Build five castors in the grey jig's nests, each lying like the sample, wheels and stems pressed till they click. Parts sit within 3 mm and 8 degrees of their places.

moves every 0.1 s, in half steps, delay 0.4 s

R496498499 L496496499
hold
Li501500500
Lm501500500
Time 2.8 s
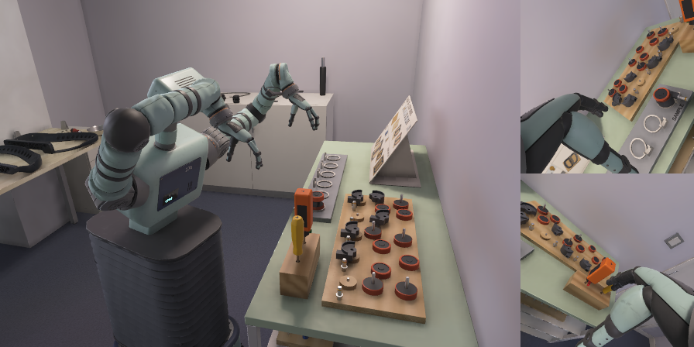C523 R486588494500600500585500448081t513490603i520589604m505590605e431547440 L535593586500600500415500553081t513510603i520411604m505410605e490595651

Li502500500m502500500
R498496500
hold
hold
hold
hold
hold
Ri501500500
Rm501500500
Ri502500500m502500500
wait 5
R496492499 L496490501
R494478501500500498500e486472507 L494476501500500498500e493478503
R491460502498500498500e475448513 L492460500498500498500e486456507
R489446504e474440515 L489446502e486442507
R491442502e477444514 L493442505e491440502
R498452498e481450510 L498450500e493442503
R501462496e488456508 L501460496e491448504
R501460496e488456508 L501460496e491448504
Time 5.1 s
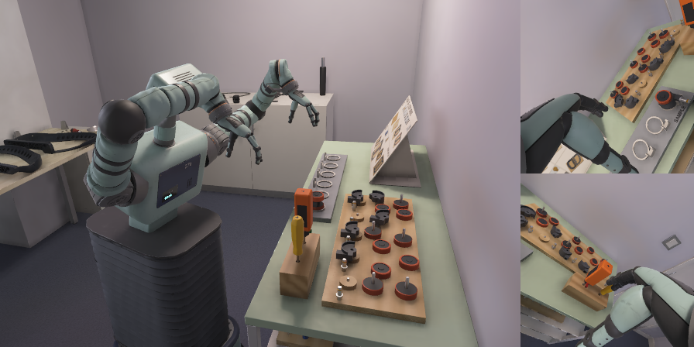C523 R486584495501600500585499448081t513490603i520589604m505590605e427541442 L534588586501600499415501553081t513510603i520411604m505410605e489590651

R498460498e488456510 L498460500e489448506
R498462500e490458508 L496460499e491450504
R498462500e490458508 L496460499e493452503
R500464498e490458508 L498462498e493450503
R501472496502500500500e494462507 L501470496502500500500e493454503
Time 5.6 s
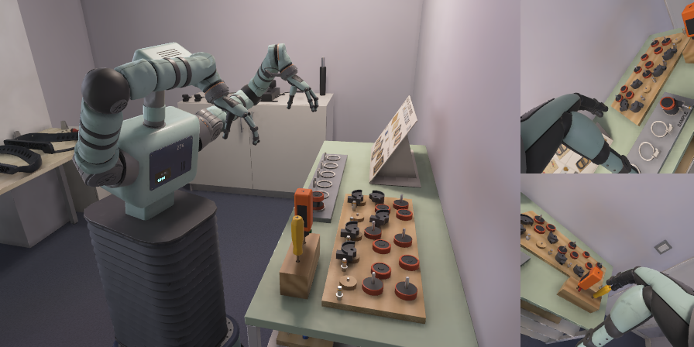C523 R485571495500600499585499448081t513490603i520589604m505590605e422526446 L534575587500600499415501553081t513510603i520411604m505410605e486574652

R501486496e497472504 L500484498e495468503
L500494498e500488500
R498498498500500500500
hold
hold
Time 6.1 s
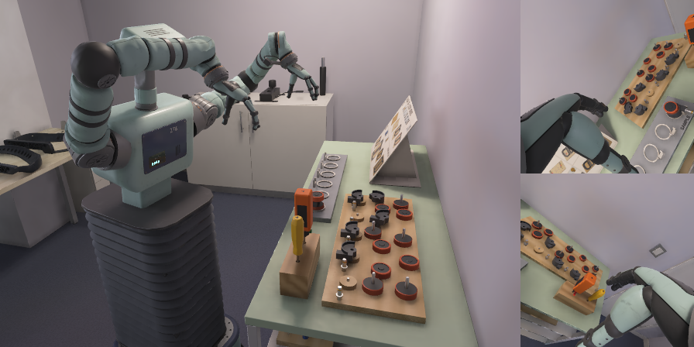C523 R486561495500600500585500448081t513490603i520589604m505590605e419514448 L534566587500600500415500553081t513510603i520411604m505410605e484561653

hold
R494496501 L494496501
L500504502500498500500
L507516504498496502500e504512499
R498496500 L514530503497496504500e508530502
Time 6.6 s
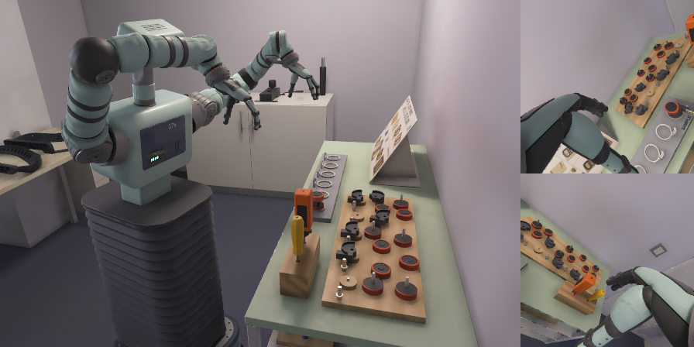C523 R486561494500600500585500447081t513490603i520589604m505590605e419513448 L535566586500600500415500553081t513510603i520411604m505410605e484559654

L518544500497496504500e510536500
L522560492495498503500e515550497
L521572480495500505500e522558492
Re500500500 L520582463495502505500e528564483
L514588442495508505500e537566471
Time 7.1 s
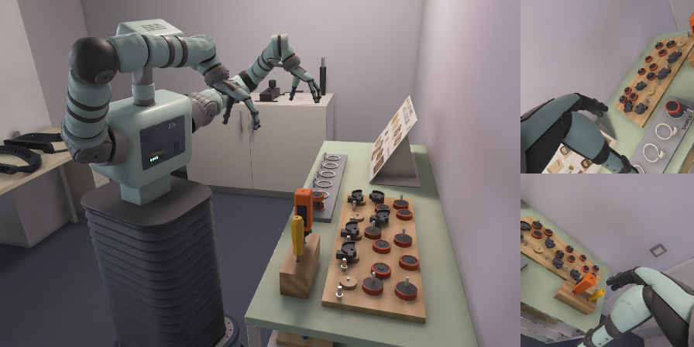C523 R486561494500600500585500448081t513490603i520589604m505590605e419513448 L537570587499600499414499551081t513510603i520411604m505410605e484563654

L505590419495514505500e543570460
L495586399497520504500e550566447
L482578382498524500500e554558436
L468568371498530498500e554552429
L454556370499534496500e551542423
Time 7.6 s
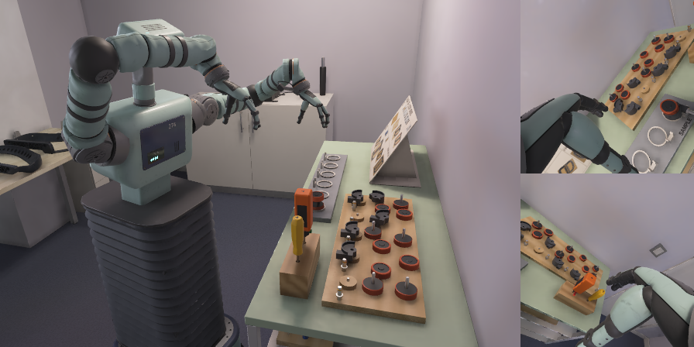C523 R486561494500600500585500448081t513490603i520589604m505590605e418513448 L543592579493600495415497552081t513510603i520411604m505410605e491578650

L446542376500534492500e546528424
L441532390500532490500e540518427
L442524406500530490500e532512433
L450518426502526492500e526506444
L460512449501520494500e519502459
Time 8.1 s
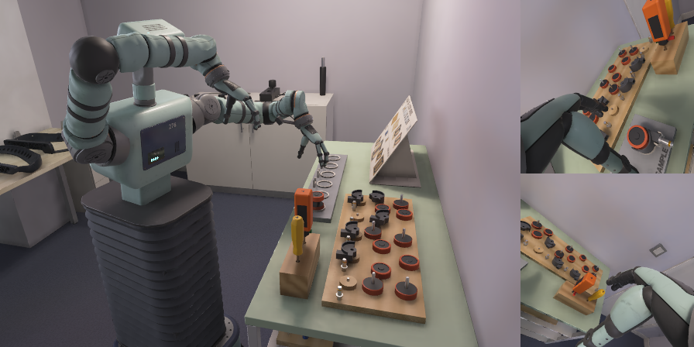C523 R486561494500600500585500447081t513490603i520589604m505590605e418513448 L537613547491600497430496572081t513510603i520411604m505410605e505593632

L472504468499512496500e512500474
L485500485
hold
L498496502500500500500
hold
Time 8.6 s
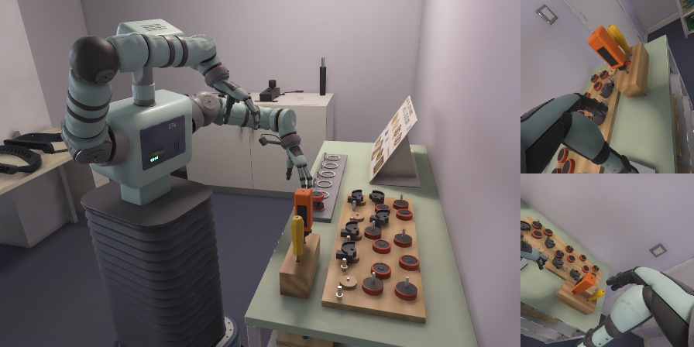C523 R486561494500600500585500448081t513490603i520589604m505590605e418513448 L524621524499600500451499587081t513510603i520411604m505410605e513595616

hold
hold
hold
L496494499
hold
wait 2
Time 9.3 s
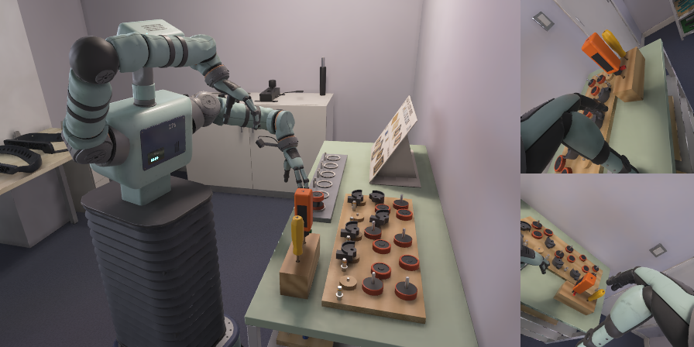C523 R486561494500600500585500448081t513490603i520589604m505590605e418513448 L522621522500600500453500588081t513510603i520411604m505410605e514595614

R498498502502500500500
R496504507508500502500
R494512517518500504500e506512489
R492520531531500507500e510518484
R489526545545504509500e513526478
R486526558558508514500e514534472
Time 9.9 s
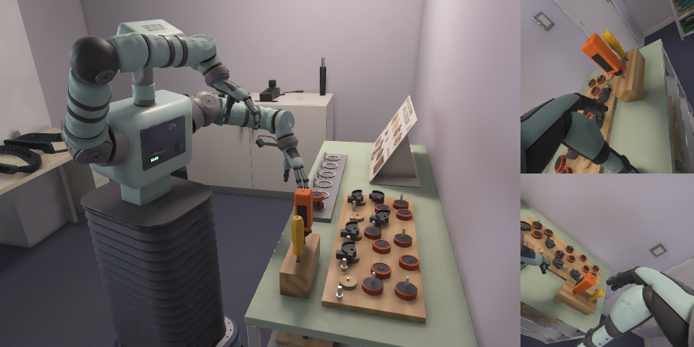C523 R486561495500600501585501448081t513490603i520589604m505590605e419513448 L522621522500600500452500588081t513510603i520411604m505410605e514594614

R483520570572510519500e515542468
R479506579587518524500e514552462
R479488583597526533500e513560458
R484464578608534541500e511568455
R495436564618544553500e508576453
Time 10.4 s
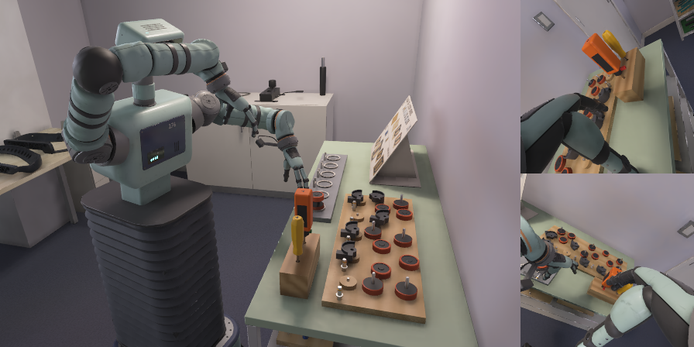C523 R484567506493594534583525449081t513490603i520589604m505590605e421518444 L522621522500600500452500588081t513510603i520411604m505410605e514594614

R510414539625552565500e502582451
R530404502629556576500e495584454
R553406460633558589500e492590458
R575424415635560598500
R587456375636562604500
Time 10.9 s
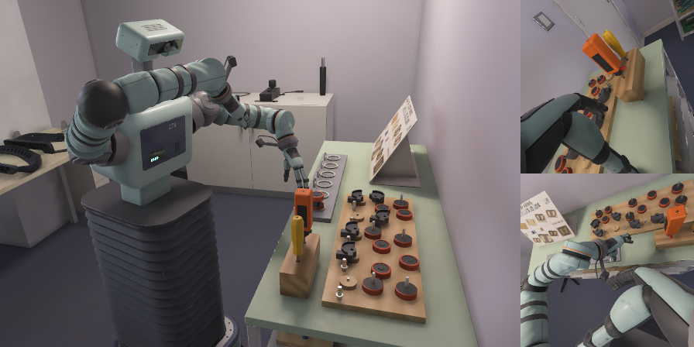C523 R481559529494523597553583483081t513490603i520589604m505590605e424534433 L522621522500600500452500588081t513510603i520411604m505410605e514594614

R589502347635562608500
R578550332633560607500
R558596330629560605500e462592476 L498496502
R529632341624560601500e459588481
R499658359615560597500e454576486
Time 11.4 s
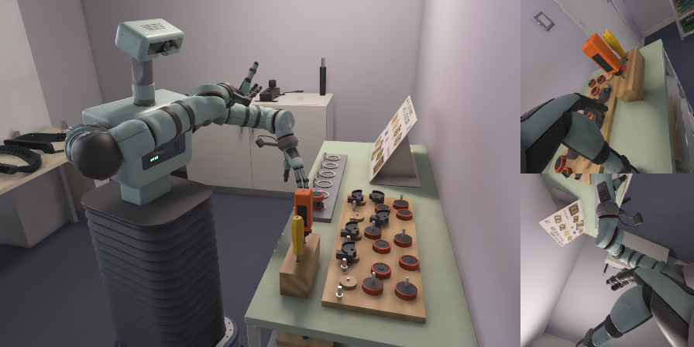C523 R500536513567442547498561579081t513490603i520589604m505590605e420556422 L522621522500600500452500588081t513510603i520411604m505410605e514594614

R469666385602560591500e453566490
R445664411591558584500e454558495
R428650436578554577500e456550497
R416632454565550571500e457542499
R414612470552544562500e463534500
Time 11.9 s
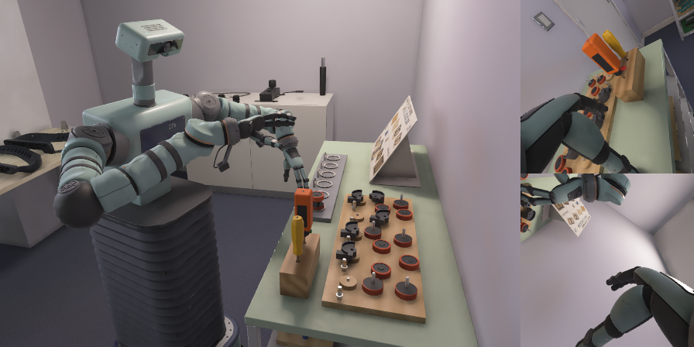C523 R513567467590529468542462582081t513490603i520589604m505590605e409578416 L522621522500600500452500588081t513510603i520411604m505410605e514594615

R420588481542538554500e469528502
R429566489531530545500e475522501
R440548494523524535500e481516502
R456532497515516526500e487510501
R473514501509510516500e496504501
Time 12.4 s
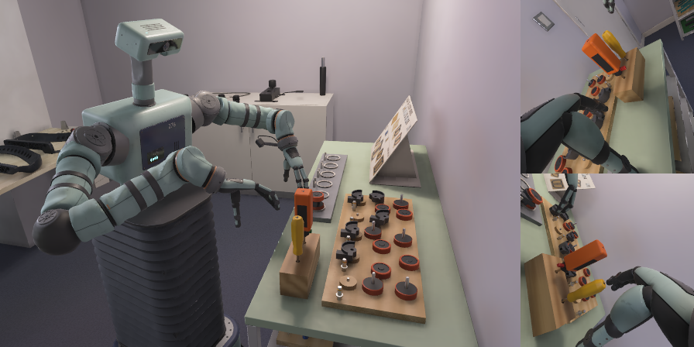C523 R492608450531594483594473520081t513490603i520589604m505590605e396591415 L522621522500600500452500588081t513510603i520411604m505410605e514594615

R489504502
hold
hold
R498498502
hold
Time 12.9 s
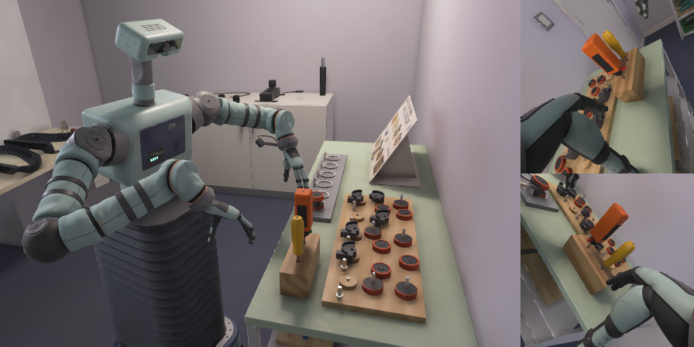C523 R478621449501600500600499497081t513490603i520589604m505590605e390595416 L522621522500600500452500588081t513510603i520411604m505410605e514594615

B505497504
B516492511
B527486520
B537481527
B546477533
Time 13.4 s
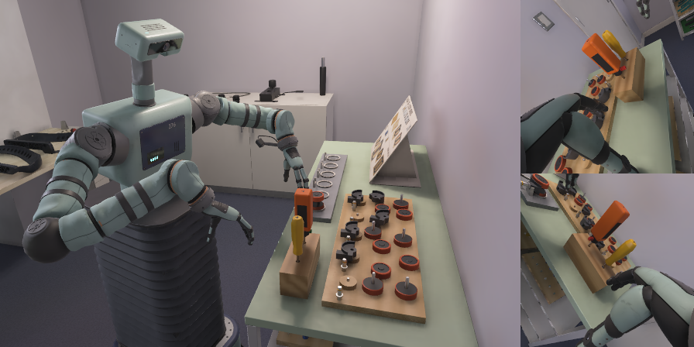C523 R477621449500600500600500497081t513490603i520589604m505590605e390595416 L522621522500600500452500588081t513510603i520411604m505410605e514594615

B552474537
B555473539
B555473539
B552475537
B546478533
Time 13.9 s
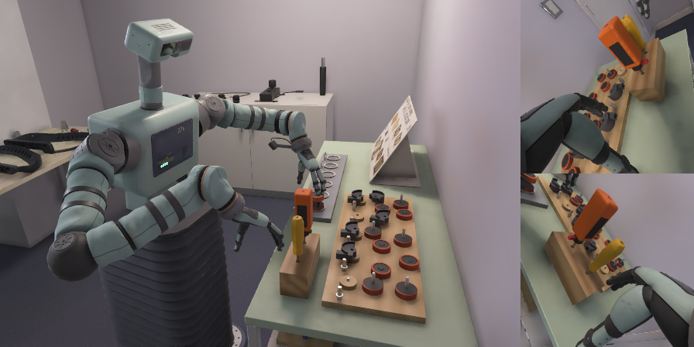C523 R498622439500600500600500506081t513490603i520589604m505590605e411595400 L536621515500600500444500583081t513510603i520411604m505410605e518595608

B538481528
B528485521
B517491512
hold
hold
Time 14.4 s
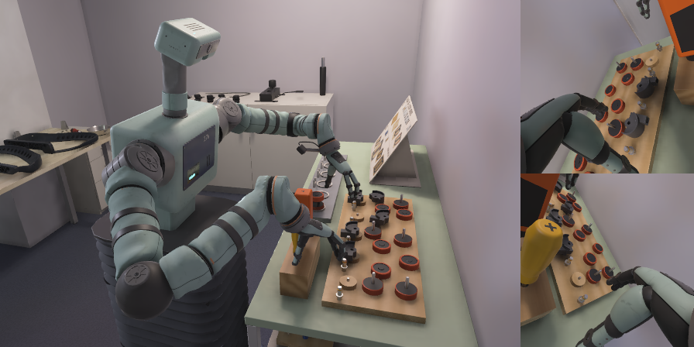C523 R530622427500600500598500520081t513490603i520589604m505590605e450595377 L557621508500600500433500574081t513510603i520411604m505410605e526594598

hold
hold
hold
hold
hold
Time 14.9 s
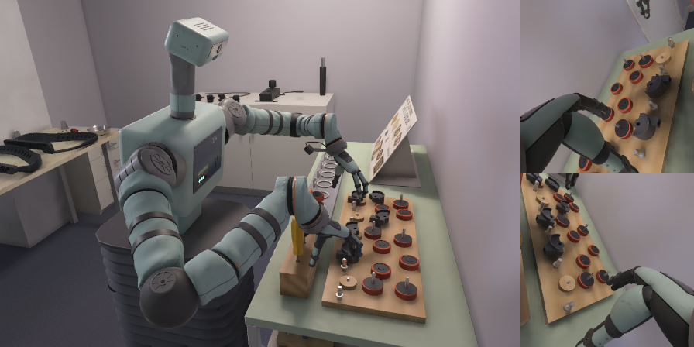C523 R536621426500600500597500523081t513490603i520589604m505590605e462595371 L560620508500600500431500572081t513510603i520411604m505410605e529594596

hold
L501500484500502500500t500499500i500503501m500501500
L511506459500504500500t500496501i500506501m500505500
L519514426500508500500t500495501i500506501
L527520399500510500500t500495501m500505500
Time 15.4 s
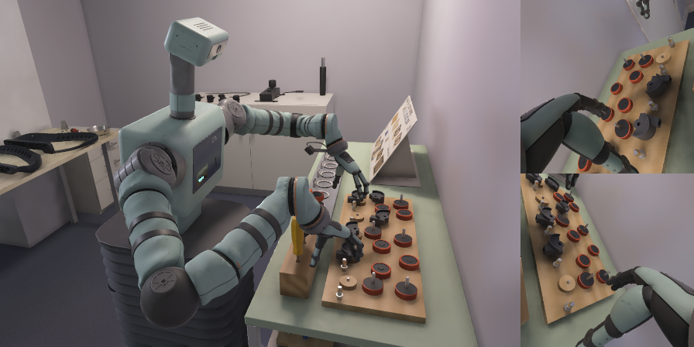C523 R537622426500600500597500523081t513490603i520589604m505590605e462595371 L561621508500600500431500572081t513510603i520411604m505410605e529594595

L532520386498512498500t500493501i500502500m500502500
L531518380498512498500t500484502i500506501m500506501
L531518380498512498500t499500500i500499500m500501500
L531518382498512498500t500504499
L531520382498512498500
